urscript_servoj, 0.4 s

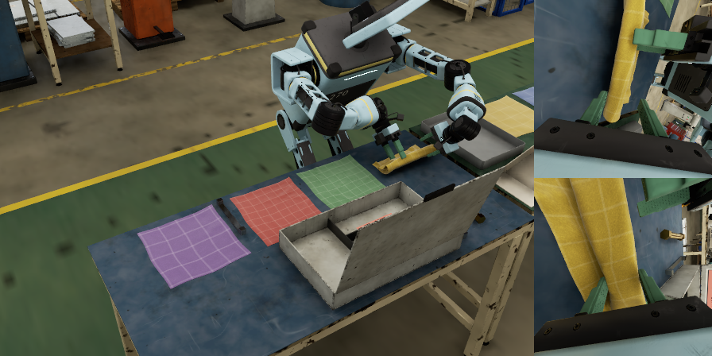R joints 124 17 -110 129 37 -89 27, 462 -23 40, 70 9 -71, 71 0 70, 53. L joints 124 11 -103 56 132 -107 -42, 506 78 77, -67 -7 -74, -74 1 67, 55. Torso joints 340. Base. Camera 1695 -1349 1272, -68 41 -61, 52 85 -1
servoj([2.1718, 0.3054, -1.9138, 2.2534, 0.6430, -1.5489, 0.4754]) # right
rq_move(132) # right
servoj([2.1597, 0.1869, -1.7987, 0.9830, 2.2983, -1.8757, -0.7305]) # left
rq_move(128) # left
set_torso([0.340])
set_base([0.000, 0.000, 0.0000])

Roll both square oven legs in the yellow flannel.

servoj([2.1692, 0.3051, -1.9176, 2.2480, 0.6397, -1.5455, 0.4743]) # right
rq_move(154) # right
servoj([2.1352, 0.1419, -1.7989, 0.8908, 2.3110, -1.9322, -0.7521]) # left
set_base([0.000, 0.000, 0.0001])
